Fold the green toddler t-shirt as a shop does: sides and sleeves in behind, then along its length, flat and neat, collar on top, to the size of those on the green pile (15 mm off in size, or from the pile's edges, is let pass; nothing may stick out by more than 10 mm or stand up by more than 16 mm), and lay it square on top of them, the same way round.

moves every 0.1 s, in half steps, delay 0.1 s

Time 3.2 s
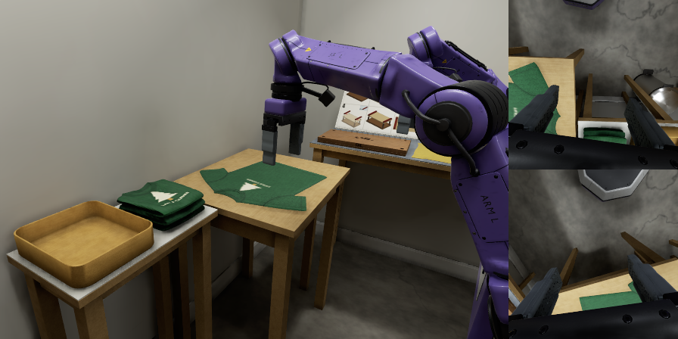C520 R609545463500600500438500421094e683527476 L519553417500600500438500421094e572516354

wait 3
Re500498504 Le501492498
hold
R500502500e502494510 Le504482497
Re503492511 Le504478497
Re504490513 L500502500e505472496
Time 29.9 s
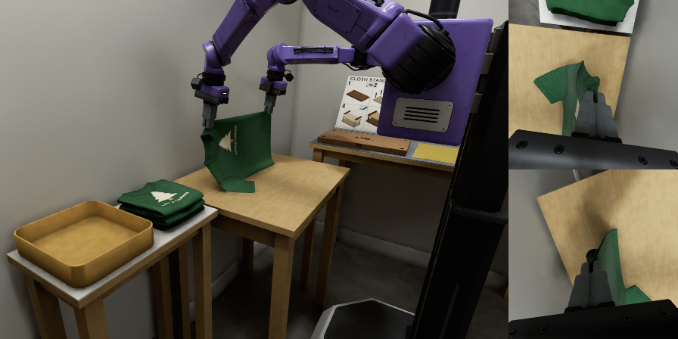C520 R516552563486598510581518444004e606495574 L466552491485598510419482556004e519460426

R479456505503496504500e488492494 L489454499502496505500
R479456505503496504500 L489456499
R478456507 L487456500501498503500
R478456507503498504500 L486458502501498503500
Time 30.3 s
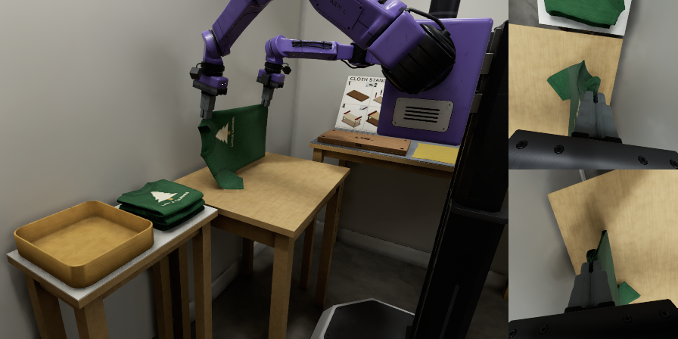C520 R512545564483598511582520446004e604493573 L464545491483598511418480554004e520457424

R476458508503496504500 L484458501503496504500
R474458507 L484458501
R473458509503496504500 L483458502503496504500
R472458510 L482458504501496503500
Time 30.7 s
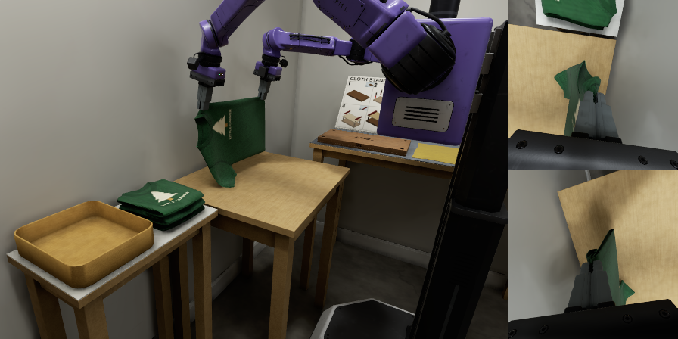C520 R509538566482598512582522448004e602490571 L462538492481598512418478553004e521456424

R472458510503496504500 L481460506501496503500
R471460512501496503500 L481460506501496503500
R469460511501496503500e473494482 L478460507501496503500
R469460513501496503500 L478460507501496503500
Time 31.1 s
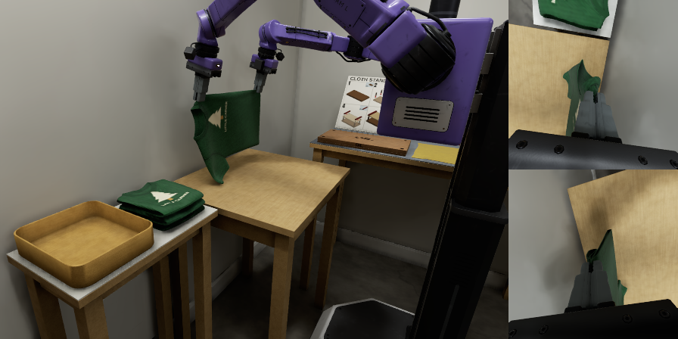C520 R504532567480597512583523450004e599488569 L459532492480597512417477551004e522455424

R467462512503496504500 L478462507501496503500
R469464511 L478466507503496504500
R472468510503496504500 L481470506
R478476509 L484474505
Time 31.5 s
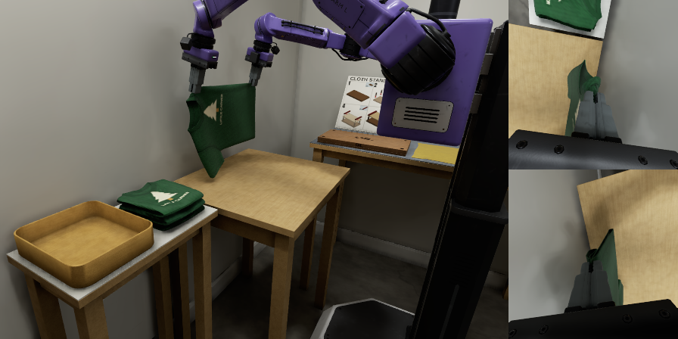C520 R499526569479597513584525451004e594486566 L455526494478597512416475549004e522456425

R483482507 L487480503502498501500
L492488503
R495494504
R499496502
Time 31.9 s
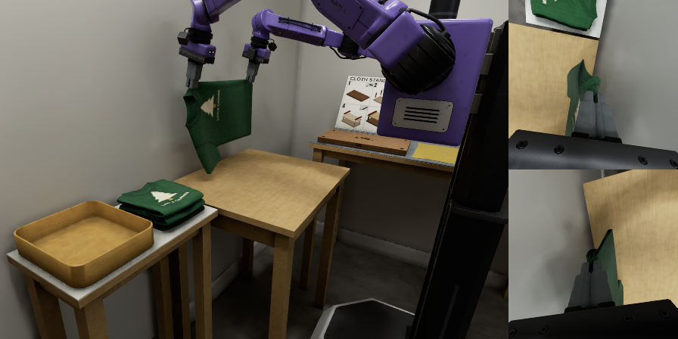C520 R497524570478597513584526453004e592485563 L453523494478597513416474548004e522457426

hold
hold
hold
hold
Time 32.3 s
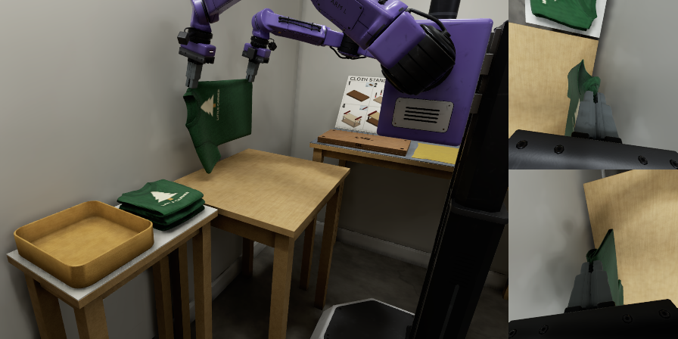C520 R496523571478597513584526453004e591485563 L453523494478597513416474548004e522457426

hold
R500500500
hold
hold
hold
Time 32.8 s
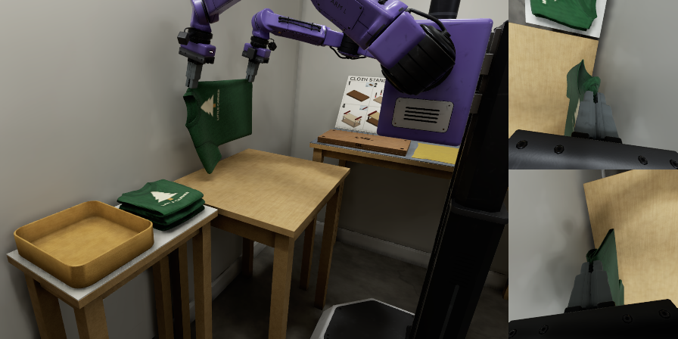C520 R496523571477597513584526453004e591485563 L453523494478597513416474548004e522457426

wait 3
R500504500 L501504498
R501510498 L501510498
R503520499 L504520497
R505528498502500501500 L505528498501500503500
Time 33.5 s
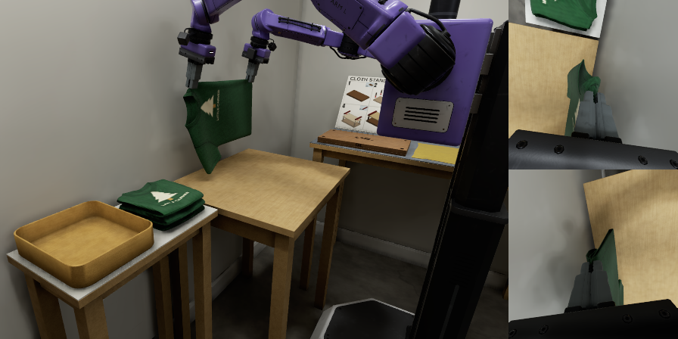C520 R496524571477597513584526453004e591485563 L453524494478597513416474548004e522457426

R509536496501500503500 L509534496
R512538495501500503500 L512536495
R517534493501500503500 L515532492501500503500
R521528490503500504500e523516521 L519528490503500504500
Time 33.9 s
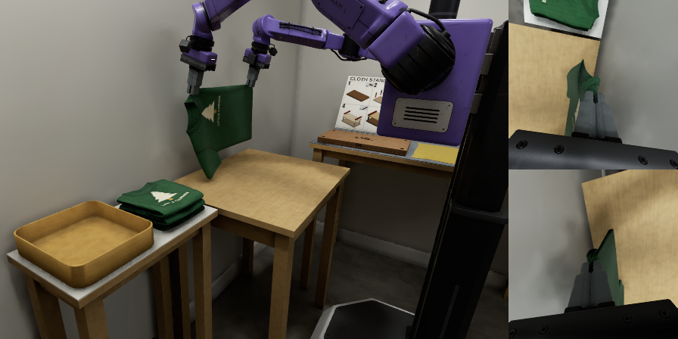C520 R497529570477596514584527453004e593487565 L454529494477596513416473548004e522456425

R525524486 L526524484
R532520483503500504500 L531520480503500504500
R538518479 L536518478
R541516478503500504500 L541516478503500504500
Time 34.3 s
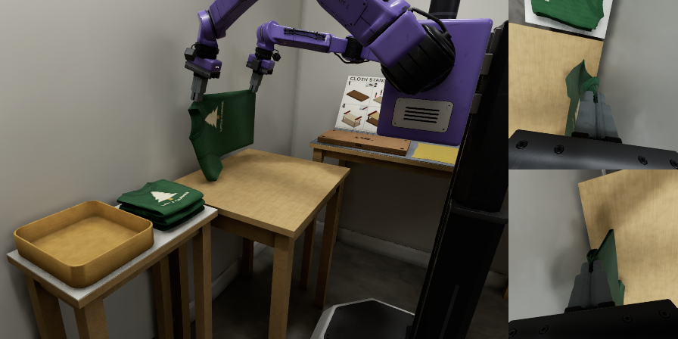C520 R501533568475596515583529453004e598489568 L458533492475596515417471547004e523453423

R541516476 L541516478
R541516478501500503500 L541516476502500505500
R540518480500500504500e535512520 L539518477
R537520481 L538520479500500504500
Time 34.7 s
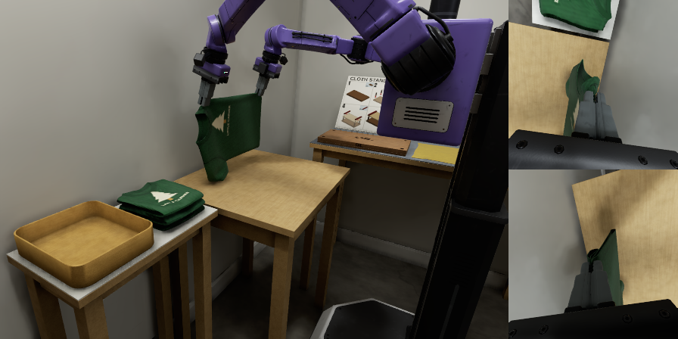C520 R507536565473595516583531453004e604489572 L464536488473595516417469547004e526449420

R536522483503500504500 L535522480501500503500e517482489
R534524482503500504500 L534524482503500504500e516484490
R534524482503500504500 L532524481503500504500e517486493
R532524481503500504500 L532524483503500504500e520484497
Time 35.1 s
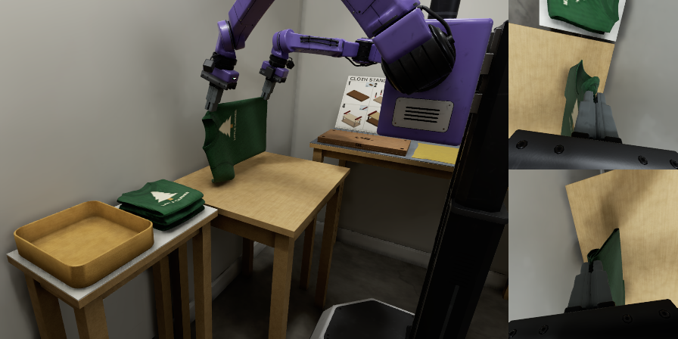C520 R513539562471594517582534454004e609491575 L469539485471594517418467547004e529445418

R532526483503500504500 L532524483503498504500e520484501
R532526483503500504500 L532526483502500505500
R531528484503500504500 L532526483
R531528484503500504500 L532528483501500503500
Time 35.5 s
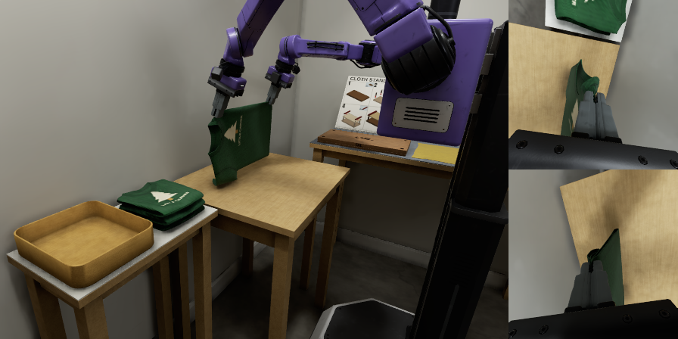C520 R518543559469593518581536454004e614493576 L474543483469593518419464546004e533443418

R531528484503500504500 L530528482503500504500
R531528484503500504500 L529528483503500504500
R531530484502500505500 L529530483503500504500
R531532484 L529530483502500505500
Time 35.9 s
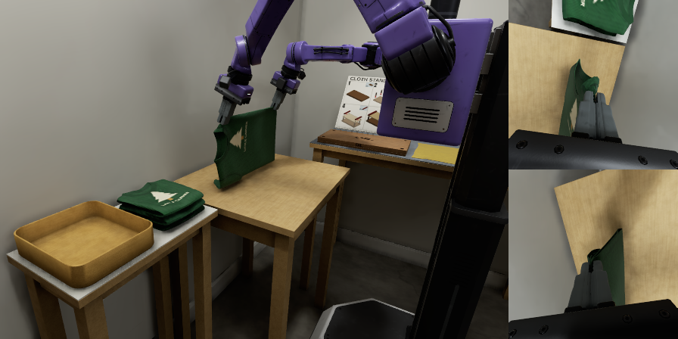C520 R522547556467592519580538455004e618494578 L479548480467592519420462546004e536441420

R529532483503500504500 L529530483
R528532485503500504500 L529532483502500505500
R528532485503500504500 L527534482
R528534485 L526534484503500504500
